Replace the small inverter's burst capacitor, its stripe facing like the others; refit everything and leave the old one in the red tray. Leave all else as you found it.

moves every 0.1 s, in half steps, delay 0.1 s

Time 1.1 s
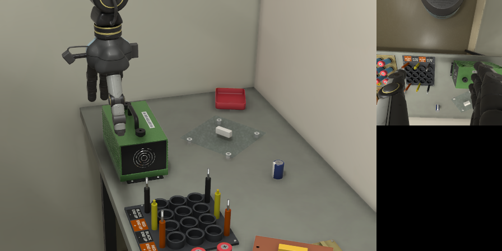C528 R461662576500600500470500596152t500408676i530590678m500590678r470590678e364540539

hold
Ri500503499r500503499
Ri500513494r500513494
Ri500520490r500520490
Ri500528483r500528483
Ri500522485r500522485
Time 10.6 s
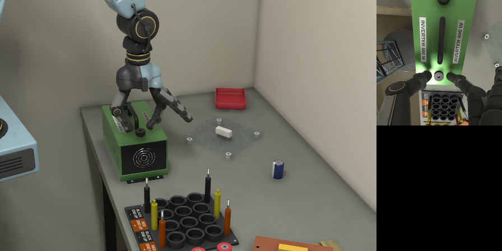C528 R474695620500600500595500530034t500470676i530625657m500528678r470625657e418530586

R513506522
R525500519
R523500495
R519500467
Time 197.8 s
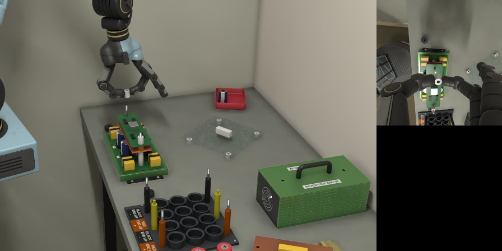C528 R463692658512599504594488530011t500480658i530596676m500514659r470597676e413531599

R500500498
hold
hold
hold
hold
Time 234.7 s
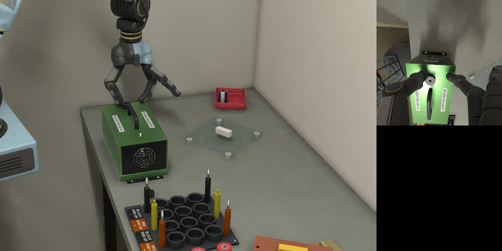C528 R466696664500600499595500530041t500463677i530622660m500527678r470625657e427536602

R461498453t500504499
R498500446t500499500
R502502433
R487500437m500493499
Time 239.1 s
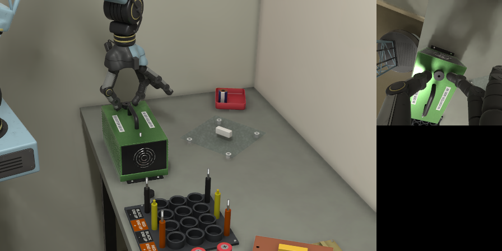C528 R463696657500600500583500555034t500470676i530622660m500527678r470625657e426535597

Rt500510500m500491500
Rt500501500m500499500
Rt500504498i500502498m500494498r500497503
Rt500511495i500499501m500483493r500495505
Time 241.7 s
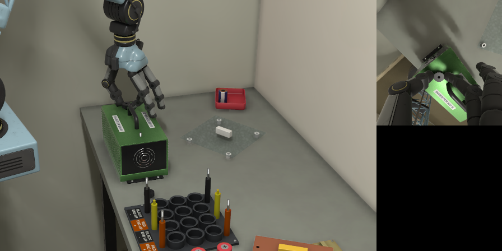C528 R462697658500600500591500459024t500475675i530594676m500522678r470597676e419534604

Rt500499500
R500498500t500495500i500502499m500505500r500502499
R500496500t500490500i500515492m500509500r500514492
R500488500t500488500i500520489m500511500r500516490
R500476500t500492500i500517490r500515490
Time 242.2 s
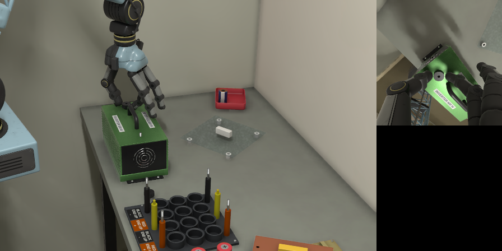C528 R462696657500600500591500459036t500469675i530602672m500528678r470605672e418533603

R500452498t500497500i500514490r500513490
R499428496i500512491r500512491
R505420481500492500500r500509493
R513432454500480500500i500505496r500505496
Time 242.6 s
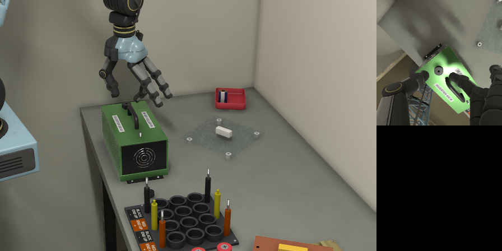C528 R462685657500600500591500459048t500463675i530622660m500534678r470622659e410529596

R521460424500470500500
R525488407500464500500i500501499
R526508401498460500500
R528520401498460500500
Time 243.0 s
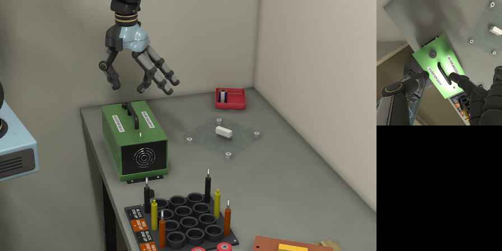C528 R466679642501600501598500479048t500463675i530624657m500534678r470624657e405526586

R528524399498460500500
R527524397498460500500
R528524399500460500500
R528526399500460500500
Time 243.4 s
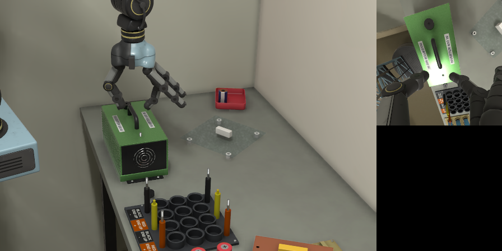C528 R472683621500600500600500508048t500463675i530624657m500534678r470624657e407526581

R528528399498460500500
R526532401498460498500e532506473
R526542403498460498500
R526554399498458498500
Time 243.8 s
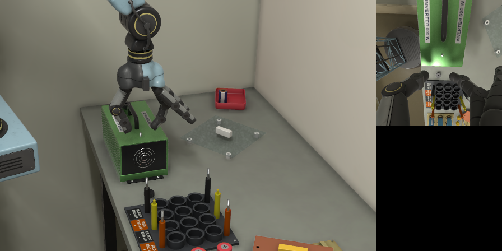C528 R477689602500600501594500534048t500463675i530624657m500534678r470624657e413527576

R524570414498466500500
R516584443500478500500
R508592471500488500500
R502590488
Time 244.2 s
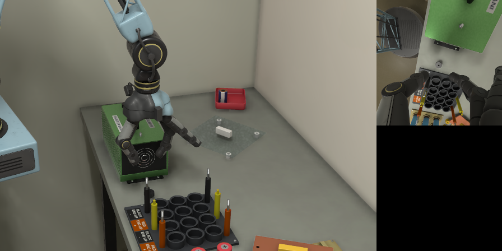C528 R481704587499600501585500553048t500463675i530624657m500534678r470624657e431533573

R500574500
R498554502
R500532502
R500514500
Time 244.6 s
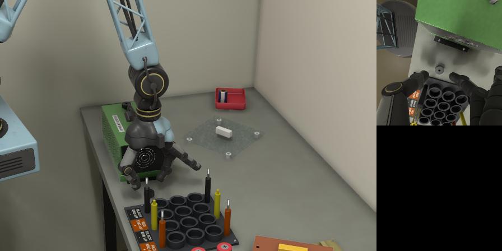C528 R481717586499600500584500554048t500463675i530624657m500534678r470624657e442539575

hold
hold
hold
hold
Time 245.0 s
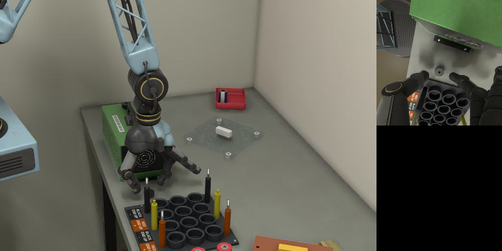C528 R481719586500600500584500554048t500463675i530624657m500534678r470624657e444540576

R500510500t500503500m500497500
R500518500t500506500m500494500
R502526500t500509500m500491500
R502524500t500511500m500489500
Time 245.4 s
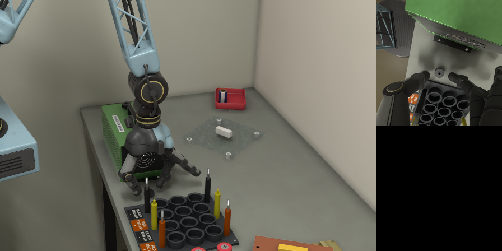C528 R482722586500600500584500554038t500468675i530624657m500529678r470624657e447542577

R500520500t500511500m500489500
R500514500t500511500m500490500
Rt500502500i500499501m500497499
Rt500503499i500495504m500492497r500497502
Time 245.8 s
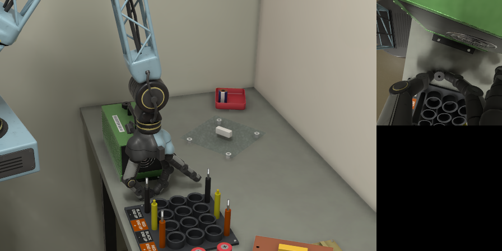C528 R482725586500600500584500554022t500477676i530624657m500522678r470624657e450544577

Rt500506497i500493506m500486494r500493506
Rt500507497i500493506r500490508
Rt500509497i500492506m500486495r500492506
Ri500492506r500494504
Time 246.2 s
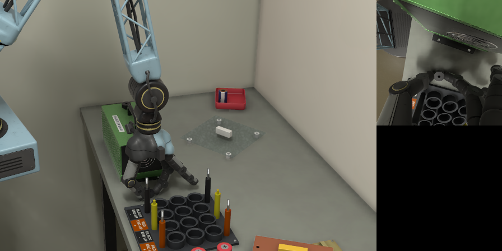C528 R482725586500600500584500554021t500477675i530617664m500520677r470611668e450544577

Ri500492506r500498502
Ri500492505
Ri500492505r500502499
Rr500499500
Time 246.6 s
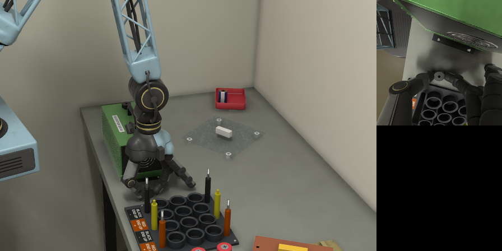C528 R482725586500600500584500554020t500477675i530606671m500520677r470608670e450544577

R500500500i500494503r500497501
R500494500
R500482500i500495502r500494503
R500464500i500495502r500493504
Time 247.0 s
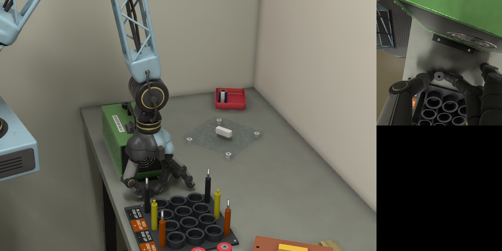C528 R482724586500600500584500554020t500477675i530600674m500520677r470604672e449543577

R500438500i500495502r500492504
R500412500
R499394504
R496390515500504500500r500497501
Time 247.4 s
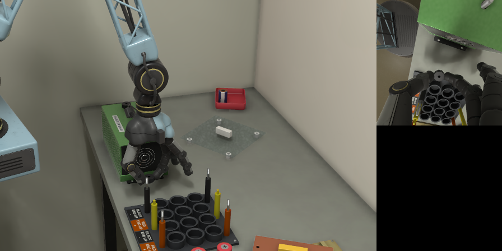C528 R482708586500600500584500554020t500477675i530596676m500520677r470597675e432534573

R490400542500510500500
R486414569500516500500
R481434592500522502500
R480452600500524502500
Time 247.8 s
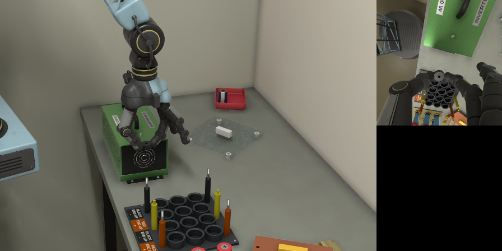C528 R480691595501600500588499547020t500477675i530595676m500520677r470594676e416528574

R479466594500524502500
R482476582500520500500
R487492561500514500500
R492506540500508502500
